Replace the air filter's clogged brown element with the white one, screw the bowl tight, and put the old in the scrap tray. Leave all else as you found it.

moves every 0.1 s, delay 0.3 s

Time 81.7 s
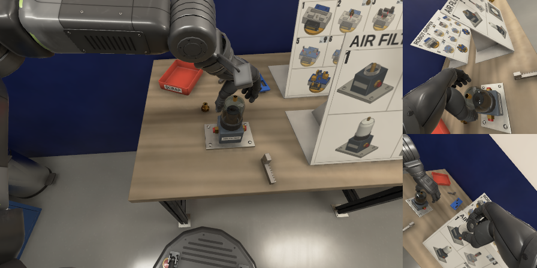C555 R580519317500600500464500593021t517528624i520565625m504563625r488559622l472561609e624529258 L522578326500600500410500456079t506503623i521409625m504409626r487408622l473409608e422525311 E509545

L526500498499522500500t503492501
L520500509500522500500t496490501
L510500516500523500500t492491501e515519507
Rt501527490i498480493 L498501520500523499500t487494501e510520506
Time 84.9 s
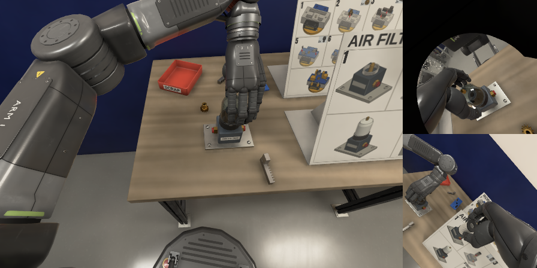C555 R579519317500600500464500593021t515529624i521566625m504564625r488559622l472561609e624529258 L516575323500600500495500600074t515498624i521409625m504409626r487408622l473409608e451538317 E509545

L486504481
L487503477
L492502476e487501500
L498500477499500500500e494500500
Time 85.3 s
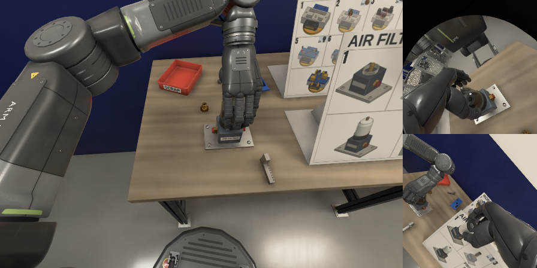C555 R579519317500600500464500593021t515529624i521566625m504564625r488559622l472561609e624529258 L513576319500600501495499600074t515498624i521409625m504409626r487408622l473409608e445540317 E509545

L503499478t499495500e499500500
L509499480t496493501e505500500
L513499481t493493501e510499500
L516499481t490494500e513498500
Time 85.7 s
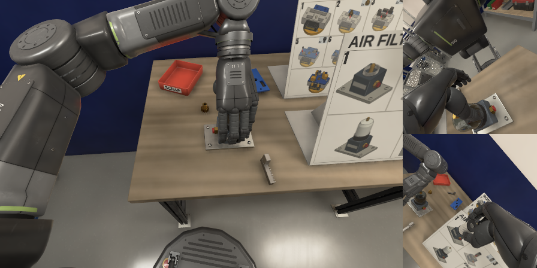C555 R580519317500600499464500593021t515529624i521566625m504564625r488559622l472561609e624529258 L511577311500600500494500600078t520502624i521409625m504409626r487408622l473409608e442540317 E509545

L519498483t488497500
L529496497t488500499
L537495514t491503499
L528496533t496504499e539498496
